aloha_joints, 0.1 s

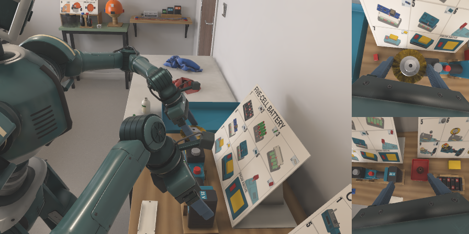R joints 76 58 -64 125 -113 85 48, 472 -200 1078, 52 13 -84, 26 -97 0, 88. L joints 74 47 -76 118 -128 80 62, 506 156 1006, 54 -8 -84, -14 -99 0, 86. Torso joints 430. Base. Camera 390 -604 1511, 6 86 -51, 100 -5 4
[1.293, 0.823, -1.334, 2.057, -2.231, 1.400, 1.075, 0.78, 1.329, 1.011, -1.117, 2.177, -1.966, 1.475, 0.841, 0.80, 0.430, 0.000, 0.000, 0.000]

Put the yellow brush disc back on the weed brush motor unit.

[1.289, 0.820, -1.334, 2.043, -2.231, 1.384, 1.064, 0.70, 1.328, 1.010, -1.118, 2.173, -1.966, 1.474, 0.838, 0.80, 0.430, 0.000, 0.000, 0.000]
